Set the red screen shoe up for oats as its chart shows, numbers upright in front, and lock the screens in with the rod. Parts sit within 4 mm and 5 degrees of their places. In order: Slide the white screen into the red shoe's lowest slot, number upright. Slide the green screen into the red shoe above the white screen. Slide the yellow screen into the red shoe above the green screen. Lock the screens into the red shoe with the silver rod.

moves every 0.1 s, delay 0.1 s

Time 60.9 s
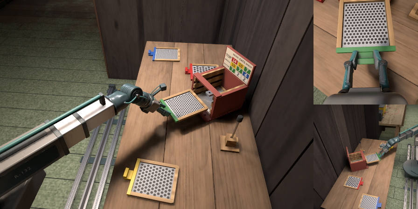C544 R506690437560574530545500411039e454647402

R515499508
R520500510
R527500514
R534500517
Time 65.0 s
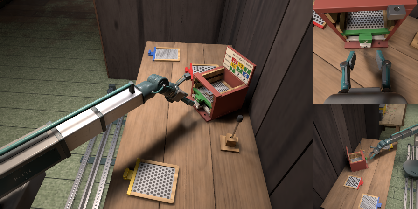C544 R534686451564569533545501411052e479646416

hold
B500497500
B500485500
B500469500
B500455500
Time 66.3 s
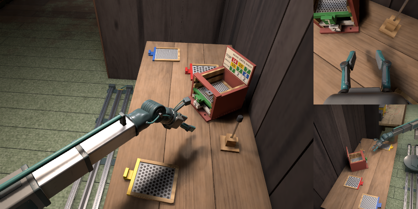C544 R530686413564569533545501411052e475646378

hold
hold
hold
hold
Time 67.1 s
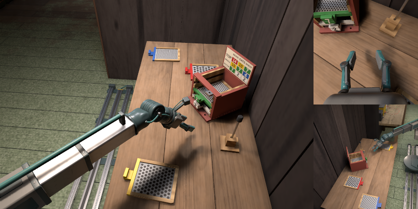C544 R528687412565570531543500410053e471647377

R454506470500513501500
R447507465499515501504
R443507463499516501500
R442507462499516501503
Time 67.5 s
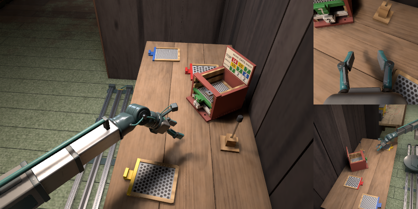C544 R513689403568570522530500405064e454648372

R442507462500516501500
R443507463500516501500
R449506467500515501503
R457505472499513500500
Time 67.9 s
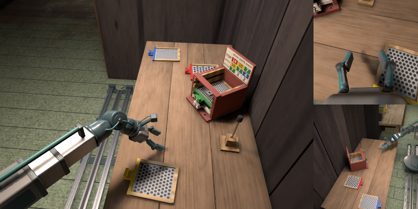C544 R494691391570571509513501401068e436650366

R468504479499509500500
R477503485499506500500
R478502486500506501500
R475502484500507501500
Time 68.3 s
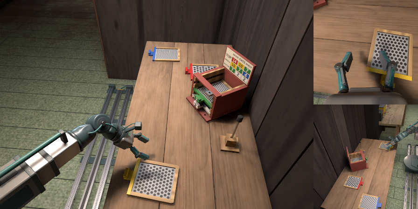C544 R483692384571571502502500400070e427650363

R465502477500510501500
R456503472500512500500
R452503469500513500500
R454503470500512500500
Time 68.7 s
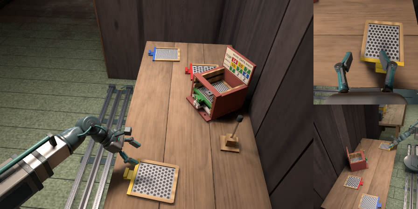C544 R472693376570571494491500400070e416651359

R463502476499510500500
R473501483499507500500
R484501490
R493500495500502500500
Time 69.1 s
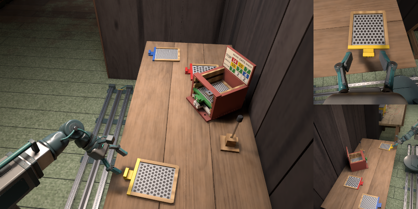C544 R460693369569571486481500402070e407651355

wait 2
R500500500
hold
R501503500500500501497
R503507499
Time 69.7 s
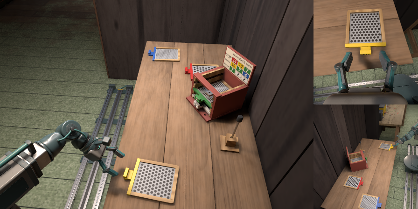C544 R459693368569571485479500402070e407651355

R508513499500500502500
R512521498501500503492
R516528497501500504487
R518531496
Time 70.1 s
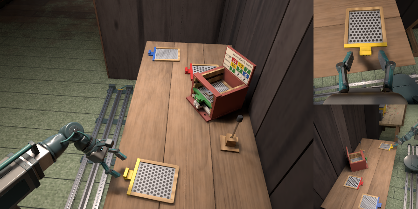C544 R461698368567573486479500402056e410655355

R518528496501500503500
R515522497
R511514498
hold
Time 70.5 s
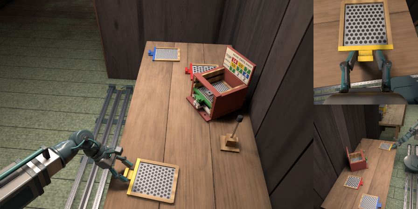C544 R467707366565575486479500402054e416661354

hold
hold
R500501500500500500460
R500500500500500500460
R500500500500500500460
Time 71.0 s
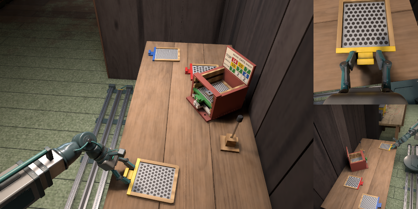C544 R468708366565575486479500402054e416661354

R500500500500500500460
R500500500500500500460
R500500500500500500490
R500500500500500500490
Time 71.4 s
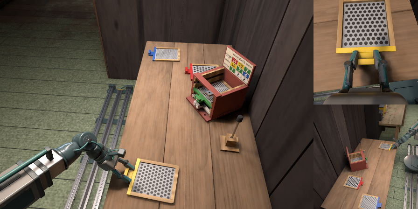C544 R468708366565575486479500402039e416661354

R500500500500500500490
R500498500
R500494500
R500487500
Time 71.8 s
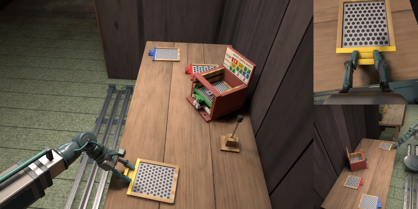C544 R468708366564575486479500402039e417661354

R500480500
R500477500
R500479500
R500484500
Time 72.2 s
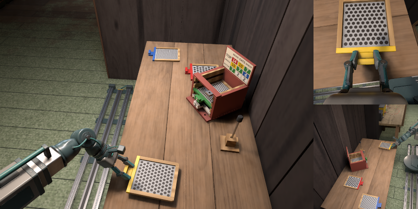C544 R468701366564575487479500402039e417655354

hold
hold
hold
hold
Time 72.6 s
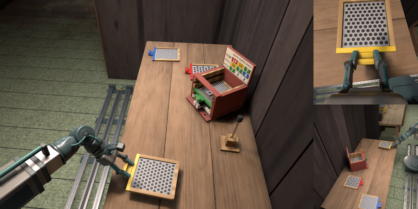C544 R468699366564575487479500402039e416654354

R503498505499499499500
R506496512499497498500
R512492525500493498500
R517488536500490498500
R522485547500487499500
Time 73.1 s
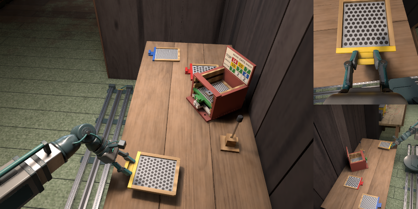C544 R470698371566575489484500401039e419653358

R526483554500485499500
R528481559500484499500
R529481561500483498500
R529480561500483498500
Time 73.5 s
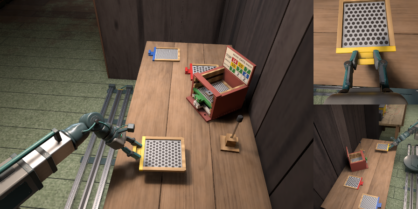C544 R479692388567575500500500400039e427648370

R529480561501483498500
R529480561501483498500
R529480561501483498500
R529480561501483498500
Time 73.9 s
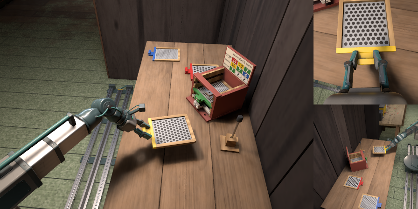C544 R488686409566574513520500402039e437643382

R528481558501484498500
R524483551501486498500
R520486542500488498500
R514490531500491499500
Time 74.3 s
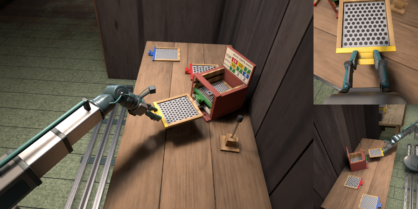C544 R497681427564573525537500407039e447639393

R510495521500494500500
R510499514500496501500
R511502511500497502500
R514503510500498502500
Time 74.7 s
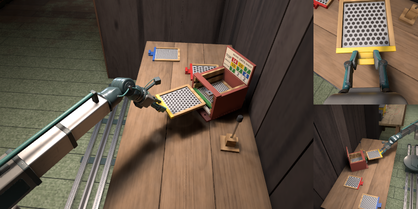C544 R501679434561573530544500410039e452638398

R515502509
R512501506
R507500503
hold
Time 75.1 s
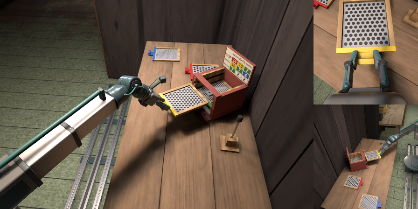C544 R505680437559575530545500411039e456638400

hold
R500499500
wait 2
R504499503
R509499506
R515500509
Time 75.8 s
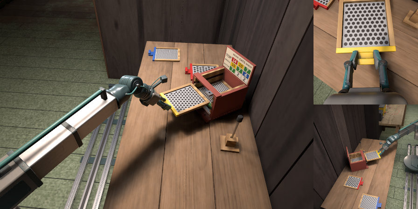C544 R506680438559575530545501411039e458638401

R520500510
R527500513
R533499516
R539499520
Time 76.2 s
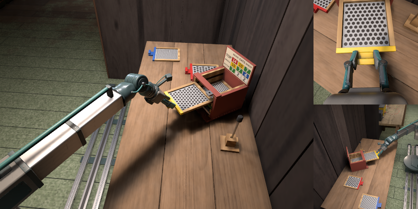C544 R513680441559575530545501411039e465638405

R543500522
R546500522
R546500523
R546500523
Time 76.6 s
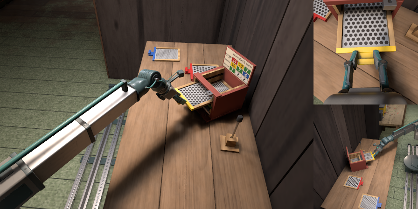C544 R527680448559575530545500411039e479638413

R545500523
R544500521
R540500519
R532501515
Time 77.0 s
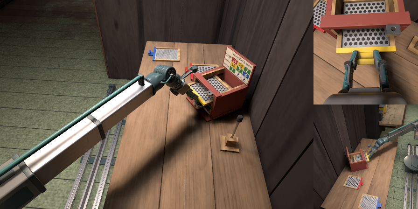C544 R542680455559575530545500411039e493638420

R522501511
R513501507
hold
hold
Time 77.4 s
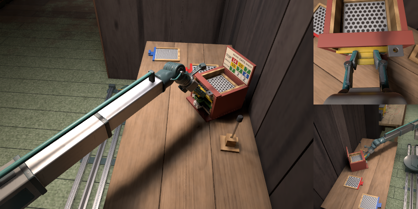C544 R549680459560575530545500410039e498638424

hold
hold
R501501500500500501510
R501501500500500501507
hold
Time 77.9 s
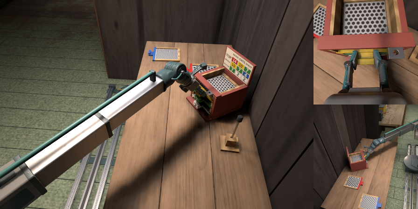C544 R549680459559575530545500410039e499638424

hold
hold
hold
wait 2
R495499498500500499500
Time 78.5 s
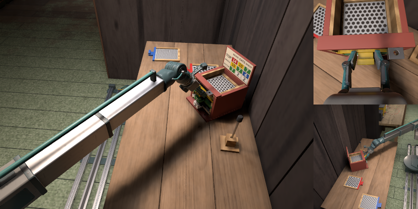C544 R549680459559575530545501410046e499638424

R488497494501500498500
R476494489501500497500
R467490483502500496500
R467488477502500496500
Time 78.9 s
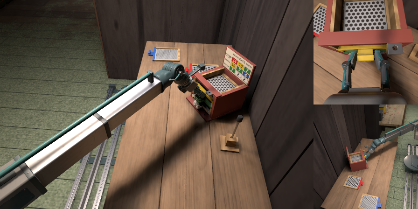C544 R545679457561573530545500410046e492638420

R474487470502500496503
R491486462
R507485455501500499506
R520483449500500500500
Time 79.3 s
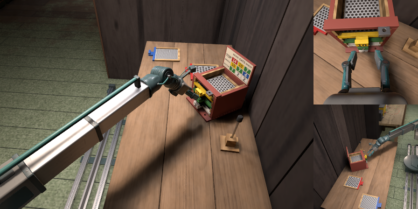C544 R538675446564570532544500410051e485635408

R527482445
R530482442
R531483441500500500505
R532483441
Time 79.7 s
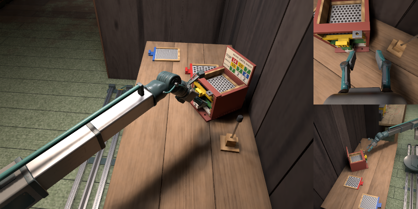C544 R546669429563570532545500411054e493630392

R531483443
R529483447499500501500
R525486454
R520489464
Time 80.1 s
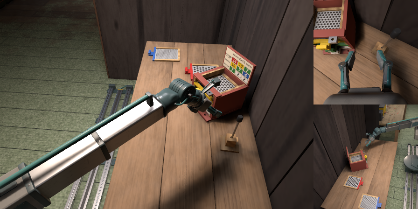C544 R556663410563571532545500411057e501625376

R515492474500501500503
R515493482
R519493485
R520494488
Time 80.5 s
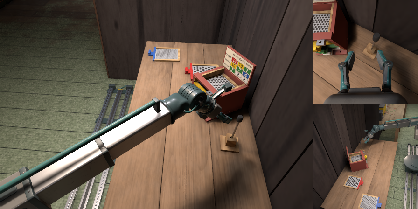C544 R561661402563571532544501410060e504623371

R519495490
R512496494
R507498496
hold
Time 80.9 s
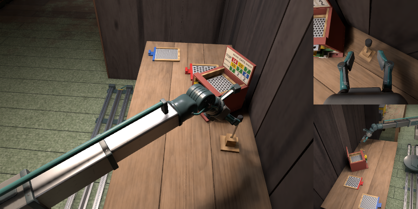C544 R567659399563571531544501410060e510622368

hold
hold
R505503502
R511506504
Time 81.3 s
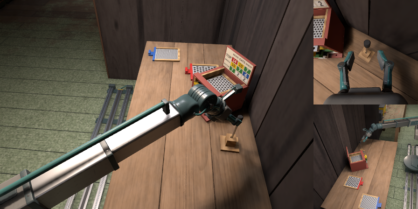C544 R568659398563571531544500410060e511622367

R520510507501500501500
R525513509502500501500
R525513509
R521511507502500501500
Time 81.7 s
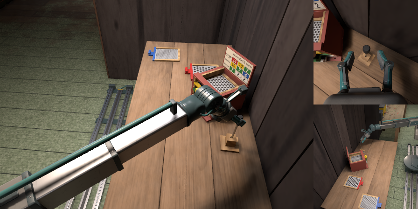C544 R575663401562571532544502410060e518625370

R513507504
R507503502
hold
R501500500500500500460
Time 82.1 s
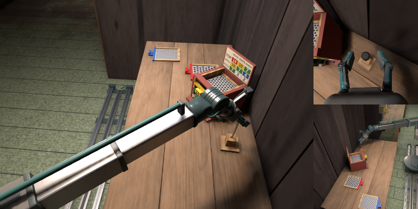C544 R578664402562571533544503410060e521626370

R500500500500500500460
R500500500500500500460
R500500500500500500460
R500500500500500500460
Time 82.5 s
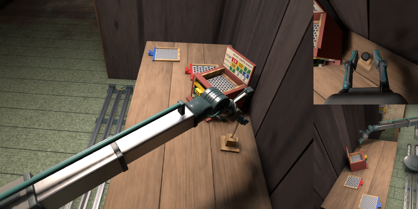C544 R578664402562571533544503410026e521626370

hold
hold
hold
hold
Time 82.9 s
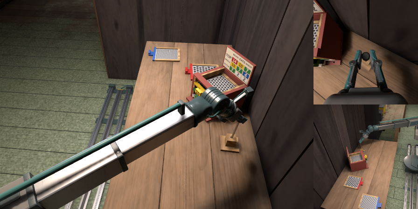C544 R578664402562571533544503410020e521626370

hold
R500493500
R500484500
R500468499
R500454499
